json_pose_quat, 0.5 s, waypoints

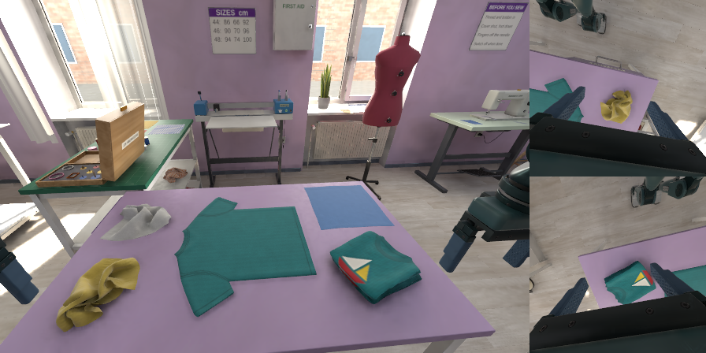R 336 -394 1101, 0 0 -100, 0 100 0, 110. L 332 381 1107, 0 0 -100, 0 100 0, 110. Base. Head -5 30. Camera 120 -8 1411, 86 -7 -51, -8 -100 0
{"right": {"position": [0.336, -0.394, 1.101], "rotation": [0.001, 0.000, -1.000, 0.000], "gripper": 0.110}, "left": {"position": [0.332, 0.381, 1.107], "rotation": [0.000, 0.001, -1.000, 0.000], "gripper": 0.110}, "base": [0.000, 0.000, 0.000], "head": [-0.080, 0.531]}

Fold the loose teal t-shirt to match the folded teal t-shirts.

{"right": {"position": [0.335, -0.394, 1.101], "rotation": [0.000, 0.000, -1.000, 0.000]}, "left": {"position": [0.331, 0.382, 1.107]}, "base": [0.007, -0.007, 0.002]}
